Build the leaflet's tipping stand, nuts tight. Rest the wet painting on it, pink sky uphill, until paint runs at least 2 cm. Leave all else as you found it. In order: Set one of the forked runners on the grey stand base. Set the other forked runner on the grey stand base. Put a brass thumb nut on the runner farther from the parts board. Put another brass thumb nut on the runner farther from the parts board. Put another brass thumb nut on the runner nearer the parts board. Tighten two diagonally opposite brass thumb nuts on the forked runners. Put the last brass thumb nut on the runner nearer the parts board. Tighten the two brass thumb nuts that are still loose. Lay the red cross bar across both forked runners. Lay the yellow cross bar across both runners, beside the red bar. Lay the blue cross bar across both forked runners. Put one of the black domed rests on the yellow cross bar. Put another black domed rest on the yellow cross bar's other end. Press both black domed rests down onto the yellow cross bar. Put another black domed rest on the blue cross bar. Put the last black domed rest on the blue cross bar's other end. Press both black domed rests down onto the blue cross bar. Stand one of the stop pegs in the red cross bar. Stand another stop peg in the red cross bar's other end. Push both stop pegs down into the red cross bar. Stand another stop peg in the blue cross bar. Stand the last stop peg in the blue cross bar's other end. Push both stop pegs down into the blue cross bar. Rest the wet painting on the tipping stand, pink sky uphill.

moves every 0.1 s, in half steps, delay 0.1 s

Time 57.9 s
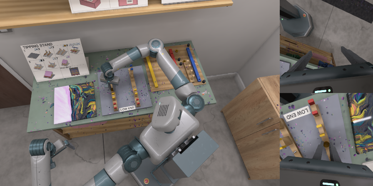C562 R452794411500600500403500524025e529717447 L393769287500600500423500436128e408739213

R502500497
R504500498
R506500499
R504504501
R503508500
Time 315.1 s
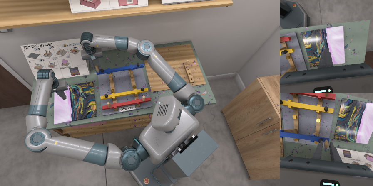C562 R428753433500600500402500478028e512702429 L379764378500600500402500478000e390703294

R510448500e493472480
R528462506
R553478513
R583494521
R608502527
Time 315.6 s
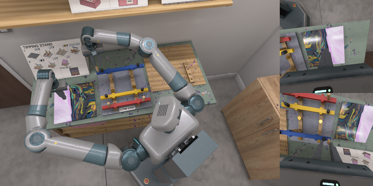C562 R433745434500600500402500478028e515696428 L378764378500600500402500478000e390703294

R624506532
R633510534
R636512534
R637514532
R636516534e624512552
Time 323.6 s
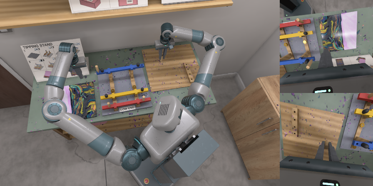C562 R542759460501600500402501479016e626714452 L408747411500600499402500478000e405691324

R371466458 L584484590e570496599
R376470460 L578490585e569502594
R388476465 L571498575
R414484471 L551508555
R440490476 L534512534
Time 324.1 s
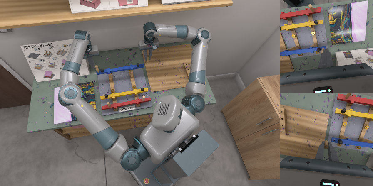C562 R516753453501600500402501479016e600704457 L425745430500600499402500478000e419690344

R468494486 L516510515
hold
hold
R500498497
hold
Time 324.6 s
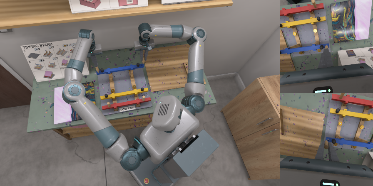C562 R510752451500600500402500479016e593702457 L428747433500600500402500478000e423691349

hold
hold
hold
L498498493
hold
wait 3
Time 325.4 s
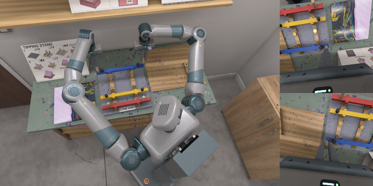C562 R510752451500600500402500479016e593702458 L428747433500600500402500478000e422691348

R495500494
R489504489
R487510487
R489512489
R493514492
R496512495
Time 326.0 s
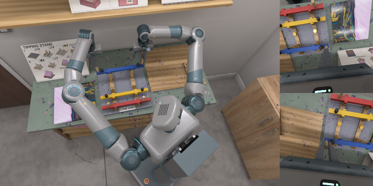C562 R508754450500600500402500479016e591702458 L428747433500600500402500478000e422691348

R500508497
R498504499
hold
R498500496
R499500494
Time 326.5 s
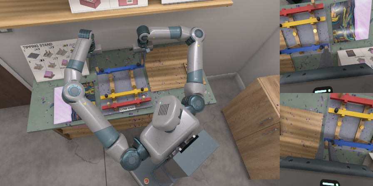C562 R508756450500600500402500479016e591704458 L428747433500600500402500478000e422691348

R502500494
R502500497
hold
R501500498
R500500497
hold
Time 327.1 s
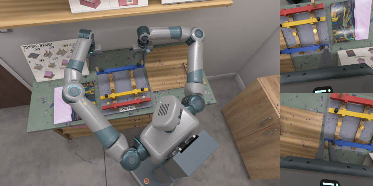C562 R508756450500600500402500479016e591704458 L428747433500600500402500478000e422691348

hold
R500498497500500500512
hold
R500498497
hold
R500494497
R500486497
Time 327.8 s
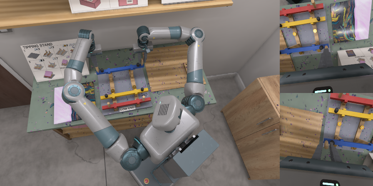C562 R508757450500600500402500479028e591704458 L428747433500600500402500478000e422691348

R500472497
R500456497
R501452496
R499458494e493478492
R501472496
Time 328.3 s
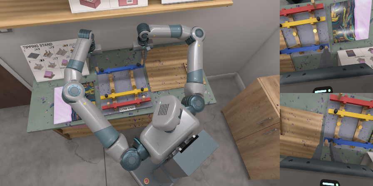C562 R508751450500600500402500479028e591701457 L428747433500600500402500478000e422691348

R500484497
R500494497500500500472 L501500496
L501504496
R500500497 L500506497
R500506497 L500508497
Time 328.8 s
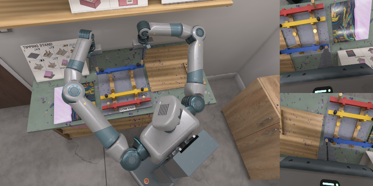C562 R508747450500600500402500479000e590699457 L428747433500600500402500478000e422691348

R500510497 L500510497
R500512497 L501510496
R500512497 L501512496
R500514497 L500516497
R500516497 L500518497
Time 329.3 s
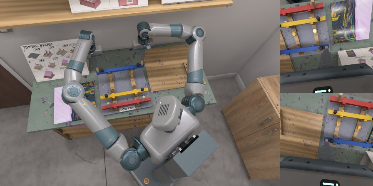C562 R508749450500600500402500479000e591700457 L428749433500600500402500478000e421692348

R500518497 L500520497
R500518497 L500520497
R500518497 L500520497
R500516497 L500520497
R500516497 L500518497
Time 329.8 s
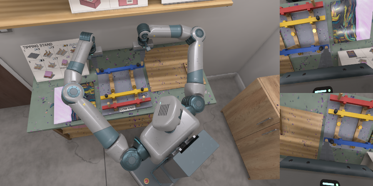C562 R508752450500600500402500479000e591702458 L428752433500600500402500479000e420694348

R500514497 L500516497
hold
hold
R500504497 L500502497e505500504
R498494499 L501490496e508494503
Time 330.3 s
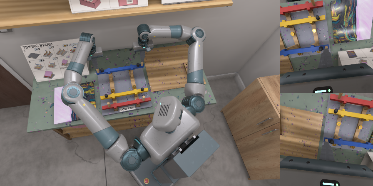C562 R508753450499600501402500479000e591702458 L428753433500600500402500478000e420694348

R494482498 L506480489e506488499
R487472497 L514472478e499482489
R465472496 L531476453e483478467
R444482497 L548490431e471478452
R429504501 L550518428e465490450
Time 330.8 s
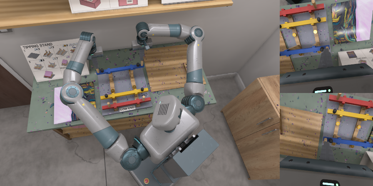C562 R506750450500600500402500479000e588700457 L430750430500600500402500478000e420691345

R428522502 L543540437e466504462
R448532503 L529550456e474514478
R470530500 L517544475
R490518497 L509526489
hold
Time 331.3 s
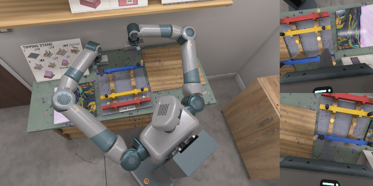C562 R493753451500600500402500479000e577701457 L438756419500600500402500478000e413690337

L502502497
hold
hold
hold
hold
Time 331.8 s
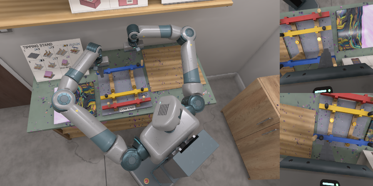C562 R493754451500600500402500479000e576701457 L438758418500600500402500478000e413691337

hold
hold
L501498498
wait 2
B500502499
B501509497
B502518493
B504527489
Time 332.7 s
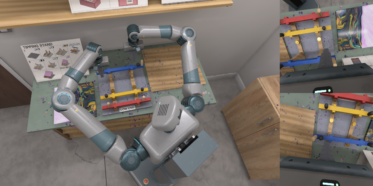C562 R492755450500600500402500479000e576701457 L438758418500600500402500479000e412691337

B505536487
B506544484
B507550481
B508556478
B508560477
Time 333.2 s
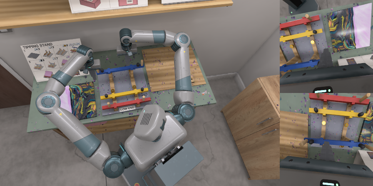C562 R481754441500600500401500485000e566701444 L424758413500600500401500485000e396691333

B509564475
B509566474
B509568474
B509567475
B510565475
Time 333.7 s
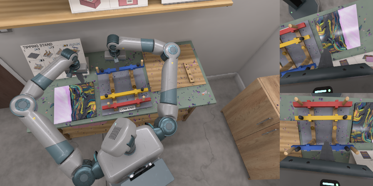C562 R463754428500600500400500495000e549701424 L404758406500600500400500495000e368691330

B509562476
B508558477
B507553480
B507546482
B505539485
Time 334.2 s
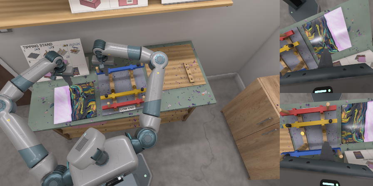C562 R445754419500600500400500504000e530701406 L385758401500600500400500503000e342691329

B504531488
B503522492
B502513495
hold
hold
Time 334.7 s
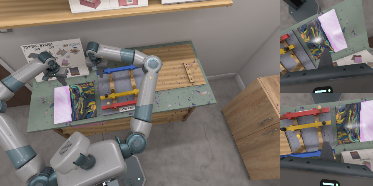C562 R438754416500600500400500507000e521701399 L377758400500600500400500507000e330691329

hold
hold
hold
R491486498 L500498487
R483476502500498500500 L505500471500496500500
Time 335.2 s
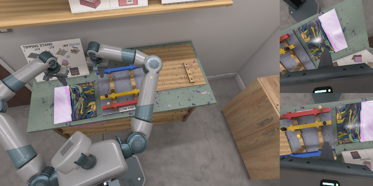C562 R439754416500600500400500507000e521701399 L378758400500600500400500507000e330691329

R454466510500494500500 L511510446500494500500
R424464517500490500500 L517524419500490500540
R393470524500488500500 L521542400500488500540e460498464
R376482530501486498540 L521556390501486498540e459500461
R369494533503484500540 L525564386498486499540e461504465
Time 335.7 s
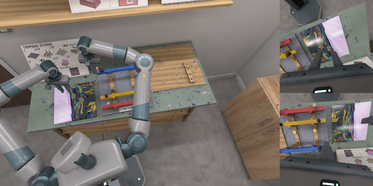C562 R425748420500600499400500501000e509698400 L381763386499600500400499501046e325690324

R368506534503484500540 L526570384498486499540e466510472
R368518534502484501540 L527574387498486499540e471512478
R370532534502484501540 L525576388498486499534
R377550532502486501540 L524578390498486499500
R387568529502486501500 L526580391498488499500
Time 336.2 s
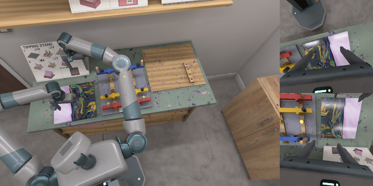C562 R397751427501600499401500489110e478700398 L386779363500600501400500490120e318690318

R401588527503488502500 L526582394498488499500
R413602524503490502500 L526582397498488499500
R429614521504492501500 L525582405498488499500e503530522
R442622516503492500500 L521578417498490499500e505536526
R456630511 L515562441
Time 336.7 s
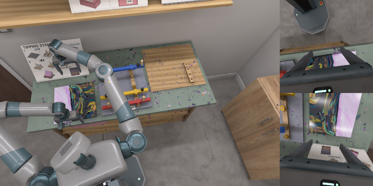C562 R377771433501600499402500481120e453712393 L391797341500600500402500481120e316695319

R467632510502496501500 L509544462500496500500
R480628507 L506524482
R489616504502498501500 L505510491
R496590499
R500562497
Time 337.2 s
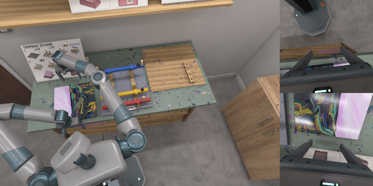C562 R370799435501600500402501479120e444729391 L392805335500600500402500478120e317700323

R501532498
hold
hold
hold
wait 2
R507498498 L503500500
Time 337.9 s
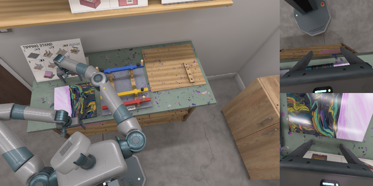C562 R370805435501600500402501479120e443733391 L392805335500600500402500479120e317700323

R510498497 L504500501
hold
L504498501
R504498498
hold
hold
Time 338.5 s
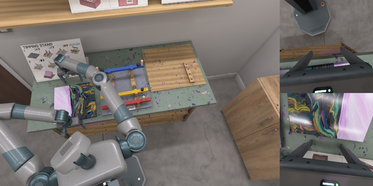C562 R371805435500600500402500479120e444733392 L392805335500600500402500479120e318700323

L500500510
L497500523
R504500488 L492502547
R506500479 L490502563498498499500
R508502473 L490502563
R509500472 L493500552
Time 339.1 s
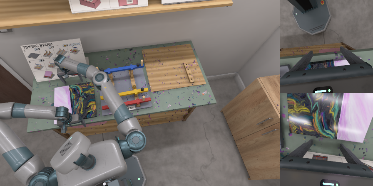C562 R371805434501600500402501479120e446733393 L391805342500600500402500478120e317702324

R508500473499498502500 L495500536
R509498479 L498498526502500501500
R508498483 L499498517
R505496484 L500498513
R505494484 L497494513
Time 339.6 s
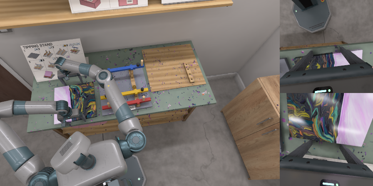C562 R372805430500600501402500478120e451732395 L390805350501600499402500478120e317703324

R503492482 L497492513
R503490482 L497488513
R502488481 L497486513
L497486513
hold
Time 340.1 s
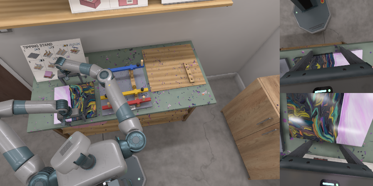C562 R372804430499600502402500479120e452731396 L390805350501600497402500479120e317703324

hold
hold
R503492482496500499500 L499488514506498502500
R506484482 L499480512e502484494
R513468480494504501500 L497464508506502502500e503470487
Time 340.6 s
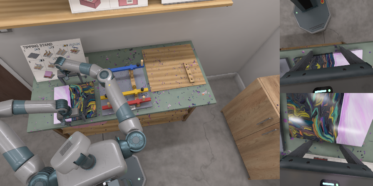C562 R372803430499600502402500479120e452731396 L390804350501600497402500479120e317703324

R520454477494508501500 L495450504505506504500e499466482
R534438476493512502500e537462514 L493434500505512504500e497460475
R545430471495518504500 L492426497506516505500
R553426470495520504500 L492422494506520505500
R558426467494522505500 L493422492505522506500
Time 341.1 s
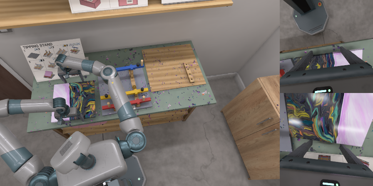C562 R377794429498600502401498486120e459724399 L389795347499600497401498486120e317695320

R561428466492522507500 L494424495505522506500
R563430468492524507500 L497426498505522506500
R564432469494524508500 L500428500506522505500
R566434467494522508500 L503430502506522505500
R567436468494522508500 L506434505506522505500e510462480
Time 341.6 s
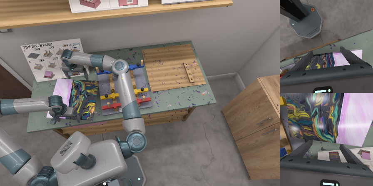C562 R390779426494600503400494504120e477715402 L387780344494600497400494504120e317687314

R568438467494522508500 L508436506506522505500
R569438470495522509500 L510436510508522506500
R570440471495522509500 L513438513508522506500
R572442472495522509500 L517442518508522506500
R574446473495522509500e587476491 L520444520509524505500
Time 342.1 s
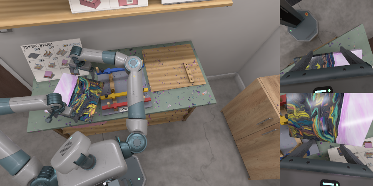C562 R406767423489599505403489521121e496708403 L388767343488599499403488521120e321679311

R575450475497522510500e588476487 L522448524509524505500
R575452475497522510500 L523448525509524505500
R577454476497524510500 L525452530508524503500
R577456479498524509500 L529454535508524503500
R579462483498524509500 L531460539508524503500
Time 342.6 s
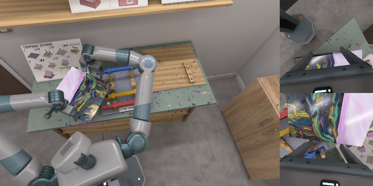C562 R423757421485598509409483538121e516702400 L391757345483598504409483538120e326674311

R579464485500524510500 L534464544510524503500
R581470487500524510500 L536468548510526503500
R583472488500524510500 L538472552510526503500e532492524
R581476489500524510500 L539476558509526502500e535496527
R582478492500526510500 L541480562510528500500
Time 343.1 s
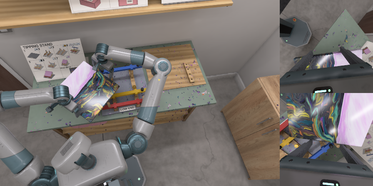C562 R442751421483597515419477554121e535702395 L397751353479597510419477554120e333671315

R582482495500526510500e582512465 L543484566510528500500
R581486497503526510500e578514464 L546486571510528500500
R581490499503526510500e578518461 L549490573510528500500
R581492499503526510500 L551492577511528499500
R580496501503526510500 L553496579511528499500
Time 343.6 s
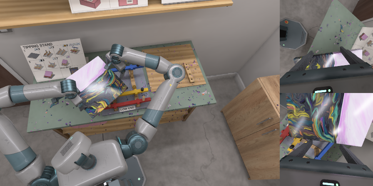C562 R462748423482596521432472568121e553705387 L404748365478596517432472568120e341671322

R580496501503526510500 L555498580511530499500
R577500501504526508500 L558500582511530499500
R577502501504526508500 L561502582510530497500
R576504500504526508500 L562506583510530497500e544524541
R574506502505526509500 L564506584511530496500
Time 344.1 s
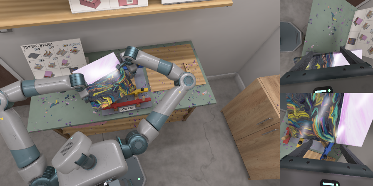C562 R482749426484595528449468579121e568711378 L413749381479594525449467579120e349675330

R572508502507526508500 L565508583511530496500
R570510501507526508500 L566510581511528496500
R566512500507524508500e546530457 L566514581511528496500
R563514500508524506500e543528457 L567516580511528496500
R556512500508522506500 L565516573511526496500
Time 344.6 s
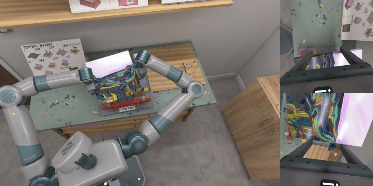C562 R500752428488593536467463587121e580718369 L423752398483593534467463587120e358680338

R546510500508518506500 L559512561509522495500
R530508498505512506500 L550508543506516495500
R515504497504508505500 L539504528505512494500
L529500515
hold
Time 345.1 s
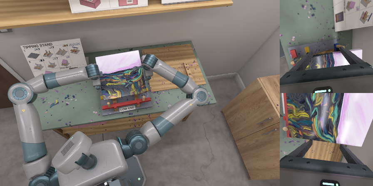C562 R512755429493591541480459589121e586723362 L432755410487591540480459589120e365686344

hold
hold
R486502492502498504500 L519502495504502495500
R487510487504498505500 L519510492505502494500
R487526487 L520528490e502512507
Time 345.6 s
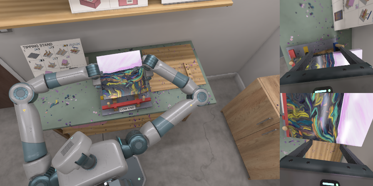C562 R513755429493591542481458589121e587724361 L432756411488591540481458589120e365686344

R486538489 L519540492
R486540492 L518542493502500494500
R485536493 L518536496
R485526493 L518526496
R485522493 L516522495
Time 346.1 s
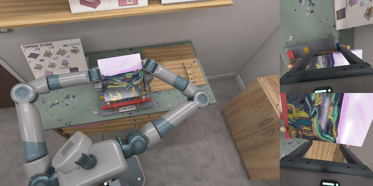C562 R513763428493590543481457588121e589727359 L433764411488590542481457588120e365689346

R486516492 L518516493
R486512489 L518512493
R486508489 L519508492
R486506489 L519506492
hold
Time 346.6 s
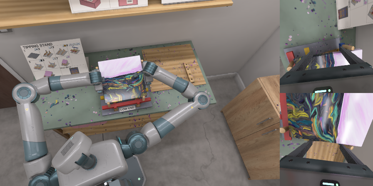C562 R513768427493590543481457588120e589729358 L433768410488590541481457588120e365691347

hold
hold
R488498496 L512502497
R492498497 L510502497
R497498498 L505502496
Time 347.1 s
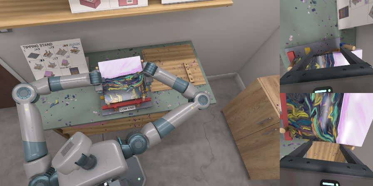C562 R514768426493590542481457588120e590729358 L433768409488590541481457588120e365691347

R501498498 L501502496
R508494499 L493498492
R515490497 L486492489
R520478493 L482480484
R520468487 L483468479
